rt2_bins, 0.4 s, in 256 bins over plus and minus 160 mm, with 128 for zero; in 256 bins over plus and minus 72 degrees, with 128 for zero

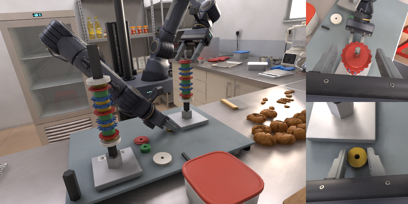R 504 19 849, -9 70 -71, 99 12 0, 35. L 468 116 1101, 24 -66 -71, -94 -34 0, 67. Base. Camera 1092 -259 1213, -88 32 -36, 37 92 -8

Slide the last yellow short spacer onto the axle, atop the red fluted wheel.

0 128 128 135 128 128 128 196 126 135 129 128 128 128 99 128 128 128
